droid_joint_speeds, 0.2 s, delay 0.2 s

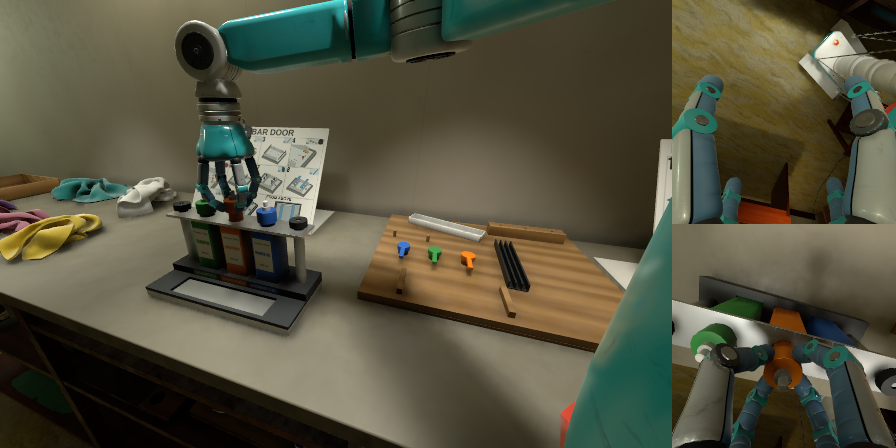R joints 82 47 -79 71 93 -82 -135, 567 -252 967, 1 0 -100, -100 9 -1, 25, tips 0 -20 122, 19 0 123, 0 18 123, -19 0 123. L joints 88 78 -44 115 -61 113 -25, 347 300 1219, 0 0 -100, 0 -100 0, 126, tips 0 73 123, 73 0 123, 0 -73 123, -73 0 123. Torso joints 481. Base. Head -46 23. Camera 141 -66 1111, 64 -66 -39, -72 -70 0

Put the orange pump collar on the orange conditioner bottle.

[0.00, 0.00, 0.01, 0.00, 0.00, 0.00, 0.00, 0.92, 0.000, 0.000, 0.000, 0.000, 0.000, 0.000, 0.000, 0.000, 0.000, 0.000, 0.000, 0.000, 0.00, -0.01, 0.00, -0.01, 0.00, 0.00, 0.00, 0.00, 0.000, 0.000, 0.000, 0.000, 0.000, 0.000, 0.000, 0.000, 0.000, 0.000, 0.000, 0.000, 0.000, 0.000, 0.000, 0.00, 0.00, 0.00]
